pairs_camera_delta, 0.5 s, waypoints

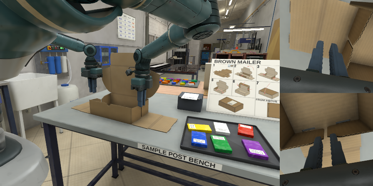R 8 47 712, -2 96 27, 49 -22 84, 15. L -255 -15 852, -2 96 26, 87 14 -47, 13. Base. Camera 1157, 0 -97 -25

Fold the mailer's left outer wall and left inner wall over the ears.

R: position x=+0 y=+12 z=-1 rotation rx=-0.7 ry=+0.1 rz=+0.0 grip=+1 | L: position x=-87 y=+43 z=+63 rotation rx=-0.2 ry=-0.1 rz=+0.4 grip=-12 | base forward=+0 left=+0 turn_left=+0.0
